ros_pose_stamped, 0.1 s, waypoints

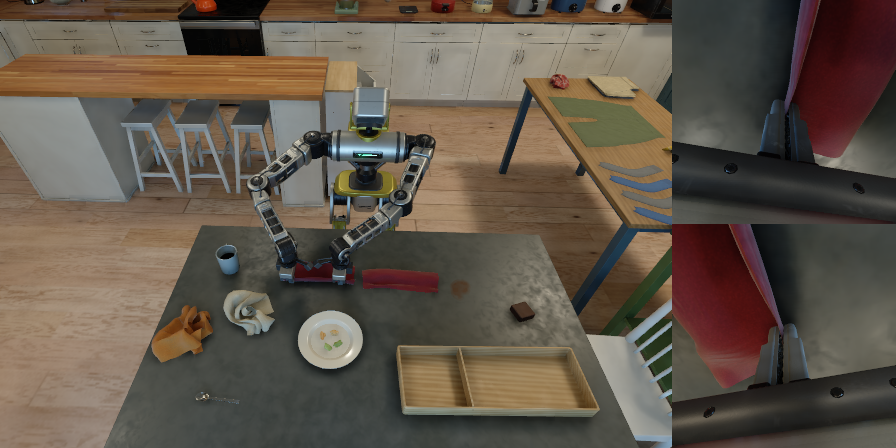R 492 -273 20, -13 0 -99, 99 -4 -13, 2. L 488 -83 22, -13 0 -99, -99 4 13, 2. Base. Camera 1450 -19 1210, -73 -6 -68, -7 100 -1
right_pose: {position: {x: 0.4915, y: -0.2726, z: 0.0203}, orientation: {x: -0.720, y: -0.691, z: 0.049, w: 0.046}}
right_gripper: {position: 0.0022}
left_pose: {position: {x: 0.4880, y: -0.0830, z: 0.0217}, orientation: {x: 0.690, y: -0.721, z: -0.045, w: 0.049}}
left_gripper: {position: 0.0020}
base: {forward: 0.0000, left: 0.0000, turn_left: 0.000}

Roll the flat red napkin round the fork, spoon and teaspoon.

right_pose: {position: {x: 0.4957, y: -0.2716, z: 0.0200}, orientation: {x: -0.720, y: -0.692, z: 0.038, w: 0.035}}
right_gripper: {position: 0.0042}
left_pose: {position: {x: 0.4917, y: -0.0831, z: 0.0207}, orientation: {x: 0.691, y: -0.721, z: -0.034, w: 0.037}}
left_gripper: {position: 0.0000}
base: {forward: 0.0000, left: -0.0001, turn_left: 0.000}
